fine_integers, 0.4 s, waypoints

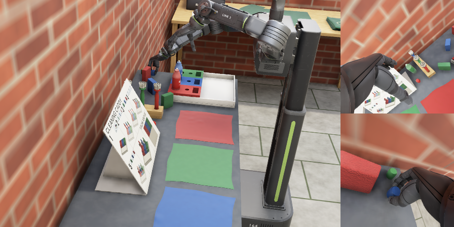R 673 -223 23, 10 14 -98, 83 -56 0, 23, tips 13 18 105, 21 54 106, 5 55 106, -8 33 55, -18 33 50. L 454 315 387, 0 0 -100, -100 0 0, 81, tips 13 10 103, 18 -89 104, 3 -90 105, -11 -90 102, -24 -88 86. Base. Camera 292 1920 996, 11 -86 -50, -99 -15 4
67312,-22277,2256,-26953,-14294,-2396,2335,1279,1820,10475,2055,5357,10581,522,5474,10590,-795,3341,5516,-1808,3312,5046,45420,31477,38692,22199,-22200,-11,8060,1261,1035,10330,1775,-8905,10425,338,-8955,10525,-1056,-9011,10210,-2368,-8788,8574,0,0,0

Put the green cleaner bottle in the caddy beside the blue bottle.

67307,-22274,2229,-26864,-14337,-2343,477,1589,5033,9263,1745,3687,9958,422,4248,9974,-794,3338,5183,-1713,3314,4802,45451,31517,38669,22206,-22216,-10,8060,1261,1035,10330,1775,-8905,10425,338,-8955,10525,-1056,-9012,10210,-2368,-8788,8574,45,-44,2
